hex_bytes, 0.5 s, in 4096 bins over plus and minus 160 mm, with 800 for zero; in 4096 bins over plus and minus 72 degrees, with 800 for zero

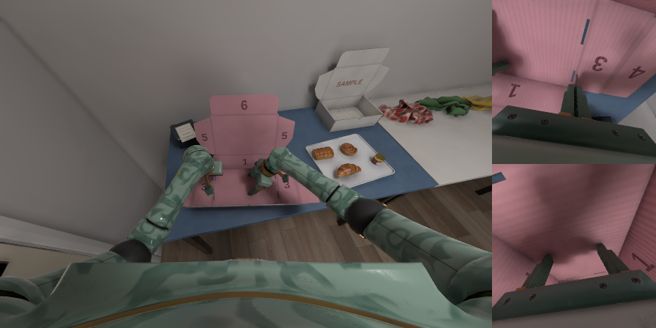R 20 635 342, -48 88 0, 1 0 -100, 84. L -142 586 363, -1 93 36, -100 0 -2, 3. Base. Head 0 55. Camera 654, 0 82 58, 100 0 0

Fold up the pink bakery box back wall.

8008008008008008003C287F7F88577F8801802F8C800800800800800
